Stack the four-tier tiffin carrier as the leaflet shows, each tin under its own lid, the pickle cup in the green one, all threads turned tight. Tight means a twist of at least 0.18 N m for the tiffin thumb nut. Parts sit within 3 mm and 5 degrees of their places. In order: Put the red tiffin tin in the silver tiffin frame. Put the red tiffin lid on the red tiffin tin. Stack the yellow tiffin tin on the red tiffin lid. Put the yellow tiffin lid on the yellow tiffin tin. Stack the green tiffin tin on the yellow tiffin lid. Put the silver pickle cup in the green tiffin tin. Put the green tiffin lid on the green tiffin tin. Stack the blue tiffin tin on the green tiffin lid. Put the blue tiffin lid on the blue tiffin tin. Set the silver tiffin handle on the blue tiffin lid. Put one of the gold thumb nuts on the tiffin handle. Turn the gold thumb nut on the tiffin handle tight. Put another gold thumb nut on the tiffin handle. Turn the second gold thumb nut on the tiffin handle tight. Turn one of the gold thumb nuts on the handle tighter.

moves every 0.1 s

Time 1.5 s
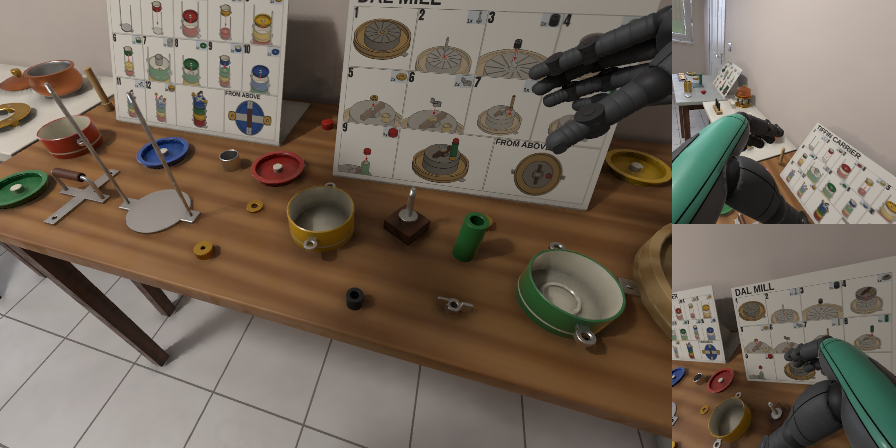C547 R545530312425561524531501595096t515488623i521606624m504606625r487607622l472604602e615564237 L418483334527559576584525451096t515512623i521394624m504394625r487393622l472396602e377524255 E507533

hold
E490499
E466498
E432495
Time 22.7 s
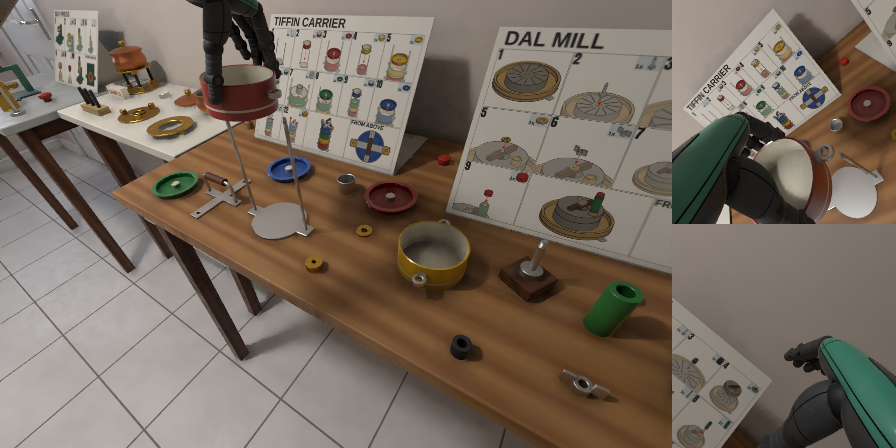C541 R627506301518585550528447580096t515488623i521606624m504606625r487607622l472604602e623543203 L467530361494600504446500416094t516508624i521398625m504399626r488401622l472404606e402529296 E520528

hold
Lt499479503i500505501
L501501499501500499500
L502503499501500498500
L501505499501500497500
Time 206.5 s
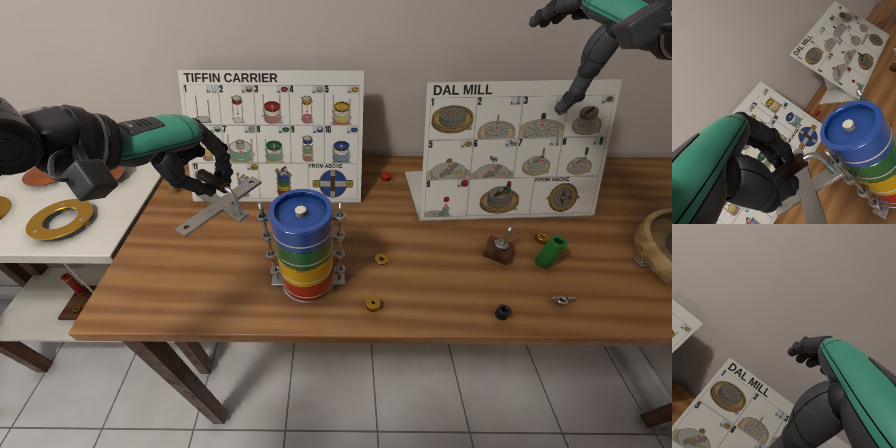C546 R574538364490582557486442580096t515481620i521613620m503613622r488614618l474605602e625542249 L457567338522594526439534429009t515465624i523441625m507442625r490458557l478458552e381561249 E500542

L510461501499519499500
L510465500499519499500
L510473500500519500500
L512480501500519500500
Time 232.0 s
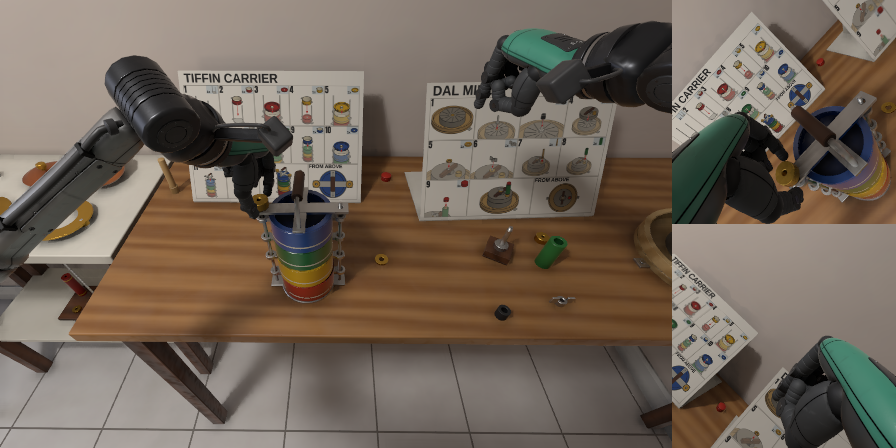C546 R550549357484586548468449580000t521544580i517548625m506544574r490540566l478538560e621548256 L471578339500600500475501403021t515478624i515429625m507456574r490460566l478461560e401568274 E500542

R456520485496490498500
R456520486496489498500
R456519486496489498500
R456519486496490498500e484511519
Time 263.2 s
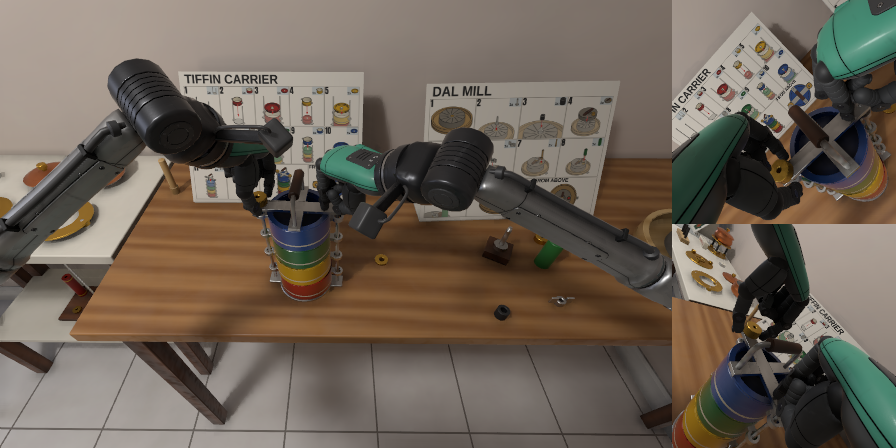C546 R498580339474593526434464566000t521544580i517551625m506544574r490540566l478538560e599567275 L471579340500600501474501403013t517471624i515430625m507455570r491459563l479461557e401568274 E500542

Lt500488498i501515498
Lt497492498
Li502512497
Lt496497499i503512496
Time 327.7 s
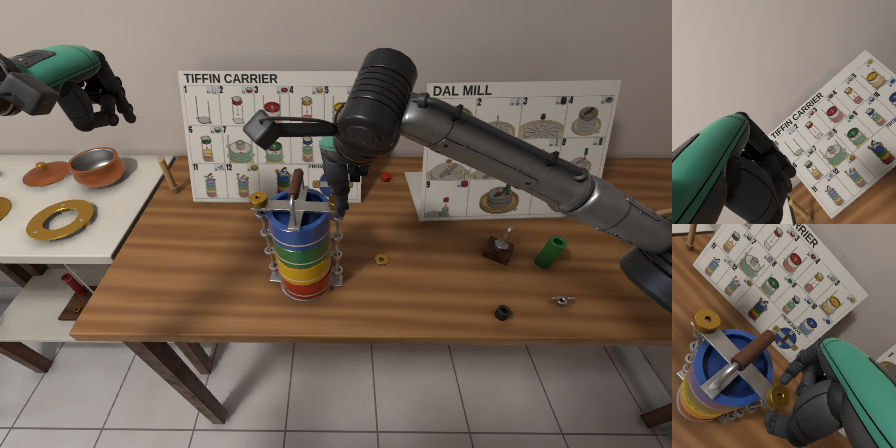C546 R501577339500600500481500598020t515522624i515572625m507544574r490540566l478539559e583555291 L429553353510588546478547415000t521456580i517452625m507457575r490460566l478461559e378557244 E500542

L547513489497514501500
L547513489496514501500
L547512488496515501500
L547513488497515501500i500498501
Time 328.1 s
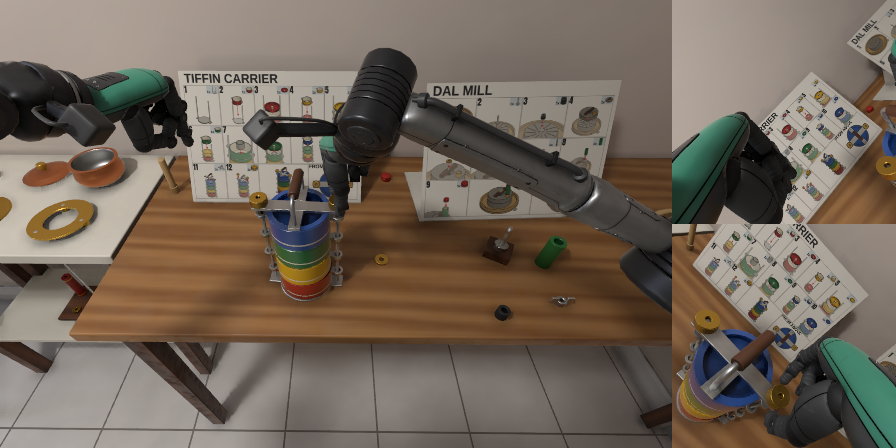C546 R501577339500600500481500598020t515522624i515572625m507544574r490540566l478539559e584555291 L449558348517591539459542419000t521456580i518455624m507457575r490460566l478461559e382561251 E500542

L544513489496516501500
L537512491496517501500
L532512493496515501500i499499500
L532517492497511501500
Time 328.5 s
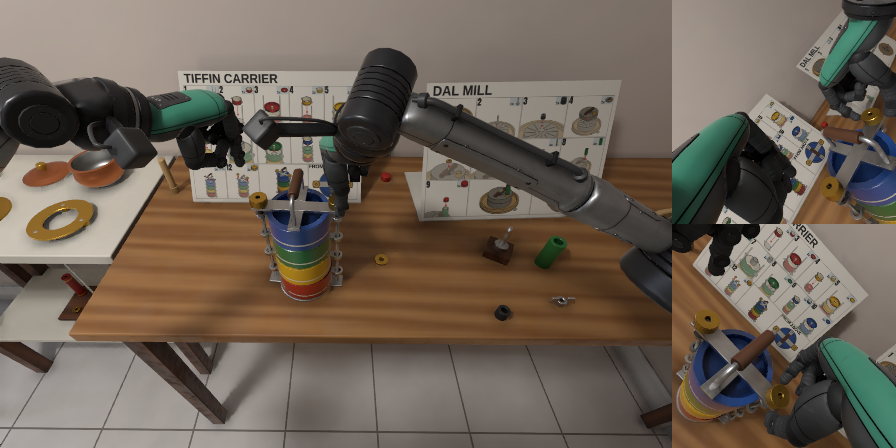C546 R501577339500600500481500598020t515522624i515572625m507544574r490540566l478539559e583555291 L466564344522593529441536428000t521456580i518453624m507457575r490460566l478461559e388566259 E500542

L529520493498508501500
L520521495499506500500
L509517497499504500500
L502509499i500498501
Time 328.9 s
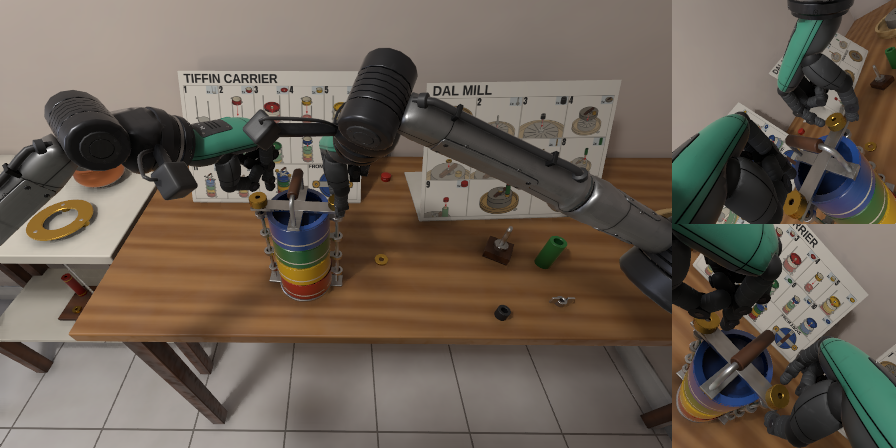C546 R501577339500600500481500598020t515522624i515572625m507544574r490540566l478539559e583555291 L475573341524594524434534433000t521456580i518454624m507457575r490460566l478461559e391570261 E500542

L500502500
hold
hold
L499504498
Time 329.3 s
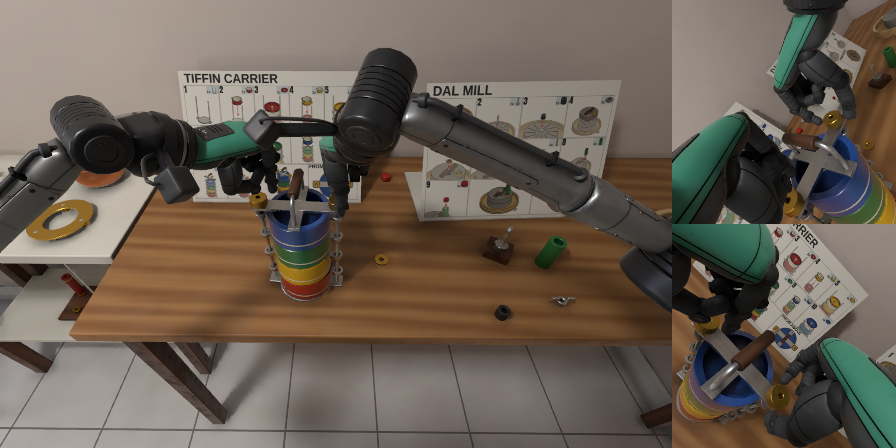C546 R501577339500600500481500598020t515522624i515572625m507544574r490540566l478539559e584555291 L475573341524594524434534433000t521456580i518453624m507457575r490460566l478461559e392570260 E500542

L498508497
L498509498
L499509499
L500508500
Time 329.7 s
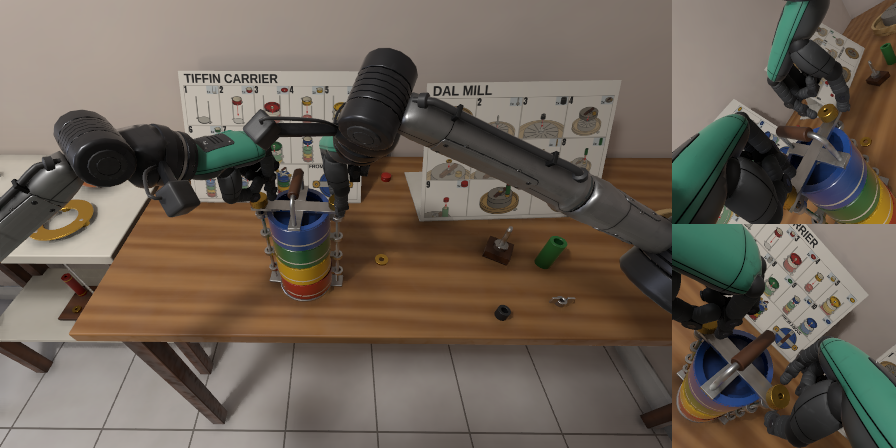C546 R501577339500600500481500598020t515522624i515572625m507544574r490540566l478539559e584555291 L475577340524594524434534433000t521456580i518453624m507457575r490460566l478461559e391571258 E500542

L500508500
hold
L500501499
hold
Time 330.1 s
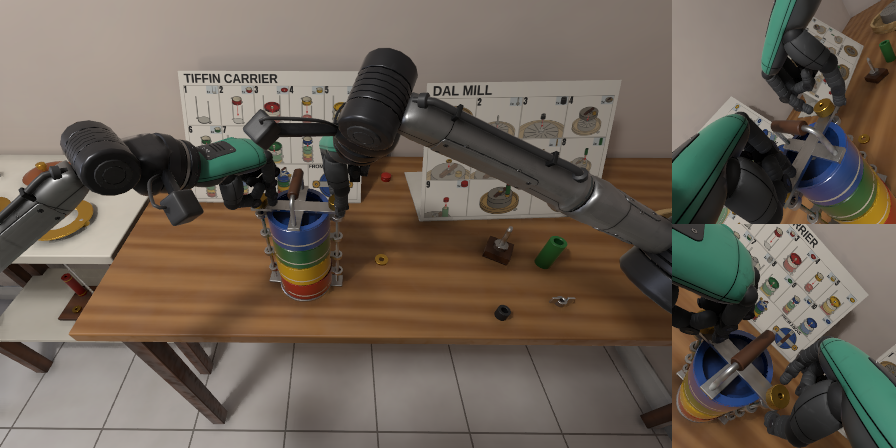C546 R501577339500600500481500598020t515522624i515572625m507544574r490540566l478539559e584555291 L475579340524594524434534433000t521456580i518453624m507457575r490460566l478461559e391571257 E500542

hold
L500500500
L500503500
L500505500
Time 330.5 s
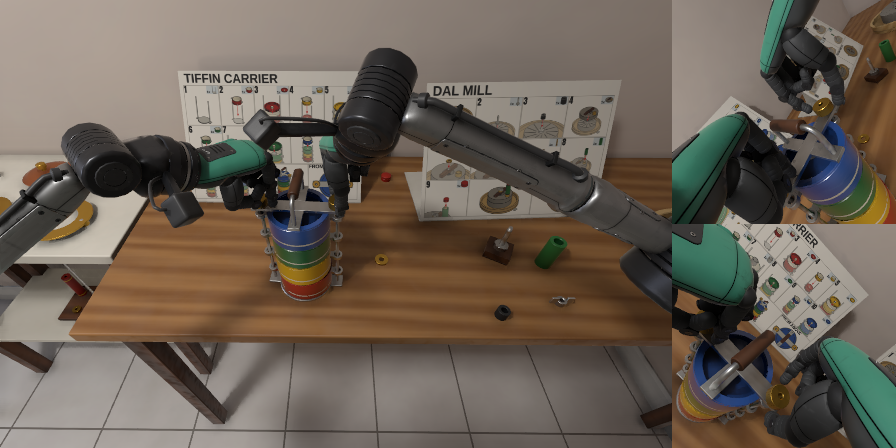C546 R501577339500600500481500598020t515522624i515572625m507544574r490540566l478539559e584555291 L475580340524594524434534433000t521456580i518453624m507457575r490460566l478461559e391571257 E500542

L500506500
L500508500
L500509500i499499500
L500510500
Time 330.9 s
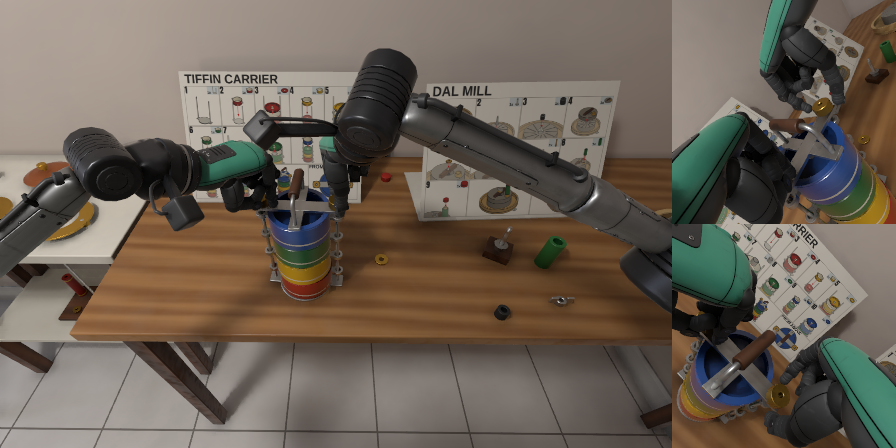C546 R501577339500600500481500598020t515522624i515572625m507544574r490540566l478539559e584555292 L475580341525594525434535434000t521456580i517452624m507457575r490460566l478461559e390572257 E500542

L500510501
L500510501i499498501
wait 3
R500501502
R499502503
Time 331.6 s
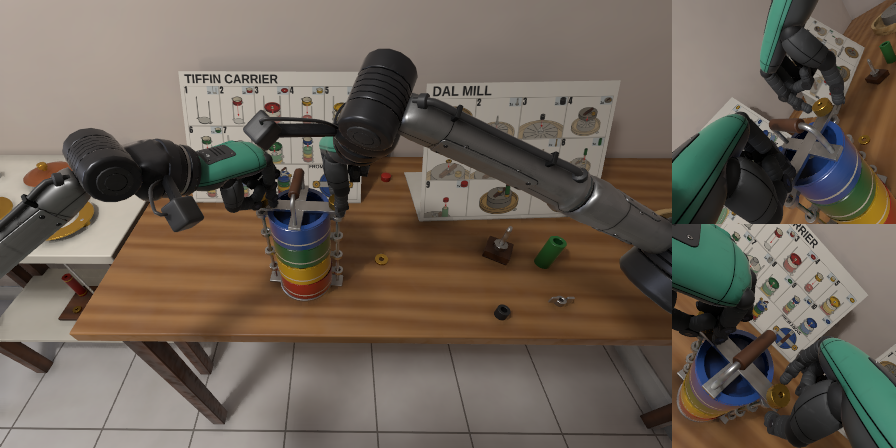C546 R501577340500600500481500598020t515522624i515572625m507544574r490540566l478539559e584555292 L475580341525593525434536434000t521456580i517452625m507457575r490460566l478461559e390572257 E500542

hold
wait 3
Li500499500
R500501503
hold
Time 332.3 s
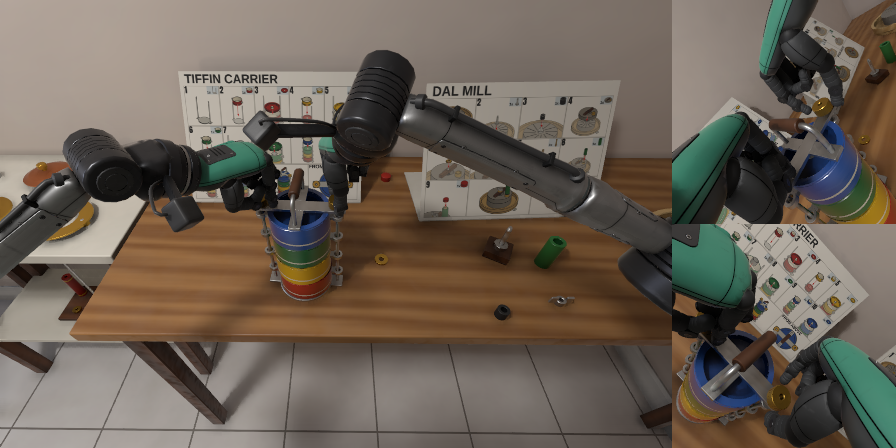C546 R501577340500600500481500598020t515522624i515572625m507544574r490540566l478539559e583555292 L475580341525593525434536434000t521456580i517453624m507457575r490460566l478461559e390572257 E500542

Li499497501
Li499497501
hold
Rt500503500i500498500 Li500498500
Rt500505500i500496500
Rt500505500i500496500
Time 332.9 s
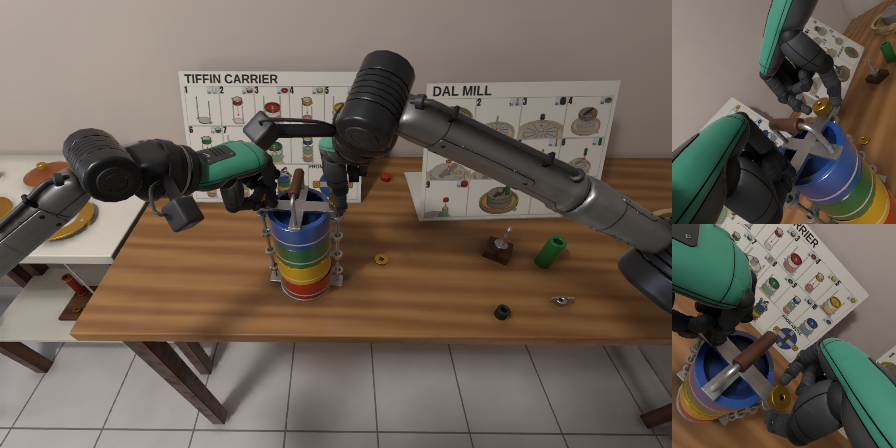C546 R501577340500600500481500598017t515525624i515570625m507544574r490540566l478539559e583555292 L475580341525593525434536434000t521456580i517452624m507457575r490460566l478461559e390572257 E500542

Rt500504500i500496500 Li499498500
Rt500504500i500496500
Rt500504500i500496500
Rt500501500i500499500
Rt500505499i501495499m500500499r500500499l500500499 L500511501
Rt500508498i501492498m500500497r500500497l501500497
